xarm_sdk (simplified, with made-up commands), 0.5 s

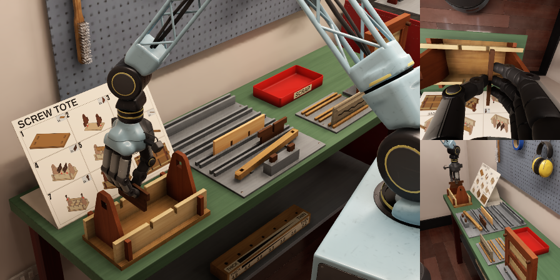R 710 40 143, 1 8 -100, 25 96 8, 1, tips 0 -13 175, 30 12 178, 0 11 177, -30 10 178. Camera -74 1000 1043, 43 -73 -54, -86 -50 0
arm.set_servo_cartesian([709.9, 40.4, 143.3, 175.5, -0.5, 165.2])
arm.set_gripper_position(4)
arm.move_thumb(0.0, -13.1, 175.5)
arm.move_index(30.3, 12.1, 177.9)
arm.move_middle(0.0, 11.0, 177.2)
arm.move_ring(-30.3, 10.5, 178.3)

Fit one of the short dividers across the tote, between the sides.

arm.set_servo_cartesian([710.0, 39.6, 127.6, 175.4, -0.2, 165.2])
arm.set_gripper_position(0)
arm.move_thumb(0.0, 10.7, 163.1)
arm.move_index(30.3, -2.0, 172.0)
arm.move_middle(0.0, -0.6, 172.2)
arm.move_ring(-30.3, -6.0, 171.2)
